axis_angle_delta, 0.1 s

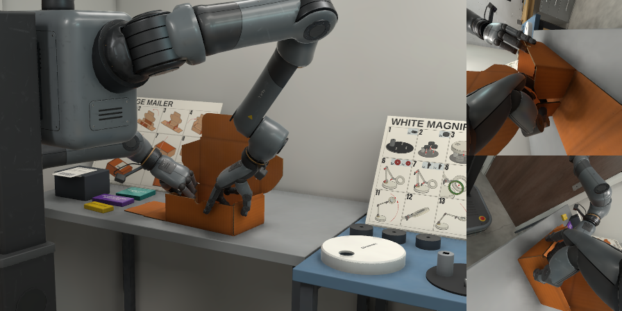R 473 -102 60, 35 9 -93, -34 94 -4, 48, tips 20 26 124, 30 118 118, 6 63 127, -13 40 67. L 530 107 36, 62 1 -78, -3 100 -1, 0, tips 16 -38 107, 24 -52 108, 6 -45 63, -14 -43 57. Base. Camera -765 -1060 494, 77 60 -19, 62 -79 1

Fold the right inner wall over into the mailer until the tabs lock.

right position: 0.1 -0.1 -0.3; rotation: 0.05 0.71 0.70 0.7; gripper: 4.4; thumb: 0.0 0.2 0.0; index: 0.0 -0.1 0.1; middle: 0.0 -0.1 0.0; ring: 0.0 0.0 0.0
left position: 0.0 0.0 -0.1; rotation: -0.08 0.94 -0.32 0.1; thumb: 0.2 -0.6 -0.2; index: 0.0 0.6 -0.4; middle: 0.0 0.0 0.1; ring: 0.0 0.0 0.0
